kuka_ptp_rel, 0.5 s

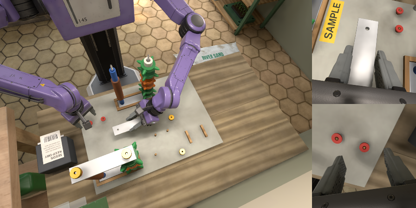R joints 115 47 51 111 78 78 8, 467 -200 86, 0 0 -100, 45 -90 0, 65. L joints 71 26 100 75 91 67 -76, 567 -32 92, -4 -71 -71, -100 6 0, 39. Torso joints 694. Base. Camera 785 -66 786, -34 22 -91, 42 91 6

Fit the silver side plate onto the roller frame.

R: PTP_REL {A1 -0.19, A2 -0.05, A3 -0.04, A4 -0.07, A5 -0.06, A6 -0.18, A7 0.08}
L: PTP_REL {A1 8.35, A2 6.07, A3 4.42, A4 12.82, A5 -1.45, A6 6.69, A7 11.46}
L: GRIP(0.2)
SET_torso({t1 1.4})
